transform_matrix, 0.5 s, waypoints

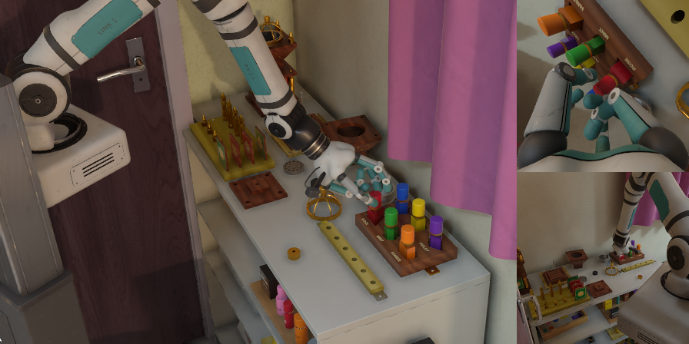R 539 -413 88, 33 -63 -71, 74 64 -22, 31, tips 0 -27 146, -22 7 87, -9 -14 111, -16 21 147, -39 -13 146. Base. Camera -594 -1286 1115, 57 61 -55, 69 -72 -8
matrix: -0.592 0.736 0.329 0.539 0.445 0.638 -0.628 -0.413 -0.672 -0.225 -0.705 0.088; gripper: 0.031; thumb: 0.000 -0.027 0.146; index: -0.022 0.007 0.087; middle: -0.009 -0.014 0.111; ring: -0.016 0.021 0.147; little: -0.039 -0.013 0.146
base: 0.000 0.000 0.000

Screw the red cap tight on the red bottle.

matrix: -0.738 0.267 0.619 0.537 0.054 0.939 -0.341 -0.417 -0.672 -0.219 -0.707 0.088; gripper: 0.032; index: -0.020 0.007 0.093; middle: -0.012 -0.016 0.105
